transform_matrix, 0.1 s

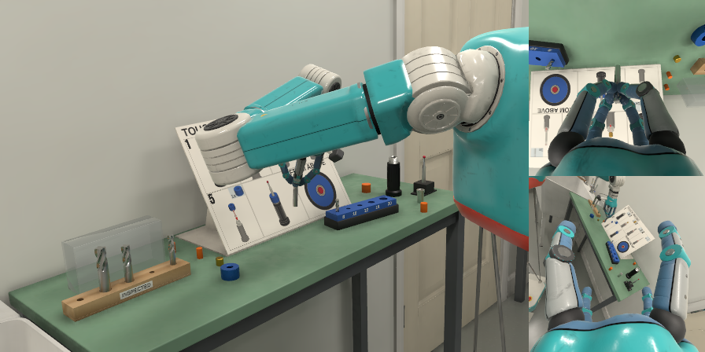R 378 -257 310, 16 97 -17, 97 -19 -14, 126, tips 0 -73 123, 72 0 123, 0 72 123, -72 0 123. L 435 373 155, 31 16 -94, -91 34 -25, 3, tips 0 9 122, 8 0 122, 0 -8 123, -9 0 122. Base. Camera -744 698 493, 94 -21 -26, -23 -97 -6
right matrix: 0.168 0.972 0.163 0.378 0.144 -0.187 0.972 -0.257 0.975 -0.140 -0.172 0.310; gripper: 0.126; thumb: 0.000 -0.073 0.123; index: 0.072 0.000 0.123; middle: 0.000 0.072 0.123; ring: -0.072 0.000 0.123
left matrix: -0.278 -0.909 0.311 0.435 -0.928 0.338 0.157 0.373 -0.248 -0.245 -0.937 0.155; gripper: 0.003; thumb: 0.000 0.009 0.122; index: 0.008 0.000 0.122; middle: 0.000 -0.008 0.123; ring: -0.009 0.000 0.122
base: 0.000 0.000 0.000

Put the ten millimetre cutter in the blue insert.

right matrix: 0.167 0.973 0.162 0.378 0.143 -0.186 0.972 -0.258 0.975 -0.139 -0.171 0.310
left matrix: -0.319 -0.894 0.316 0.465 -0.918 0.374 0.132 0.327 -0.236 -0.248 -0.940 0.155; gripper: 0.000; thumb: 0.000 -0.014 0.104; index: -0.024 0.000 0.094; middle: 0.000 0.026 0.092; ring: 0.024 0.000 0.094
